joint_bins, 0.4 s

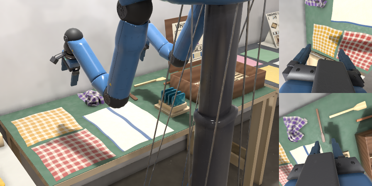R joints 13 22 94 0 -101 7, 597 -332 1032, 25 -6 -97, -34 -94 -3, 41. L joints -3 12 118 4 -105 -97, 551 171 1094, 41 -10 -90, -88 20 -43, 94. Torso joints 802. Base. Camera -683 1005 1678, 62 -66 -42, -73 -68 -1

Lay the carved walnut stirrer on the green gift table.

128 128 128 128 128 128 111 128 128 128 128 128 128 255 128 153 124 135
